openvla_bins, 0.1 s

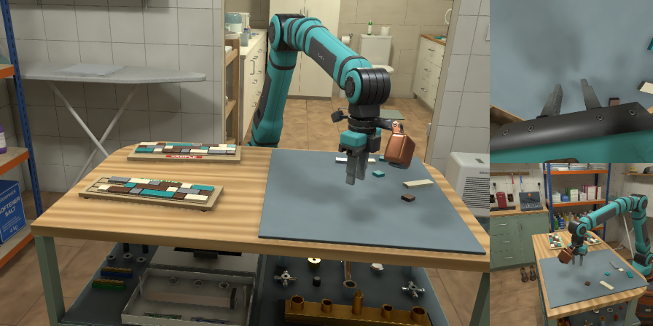R 271 34 1086, -3 93 37, 70 -25 67, 36. Camera 492, 2 -93 -37

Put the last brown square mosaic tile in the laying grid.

148 129 128 128 131 131 82
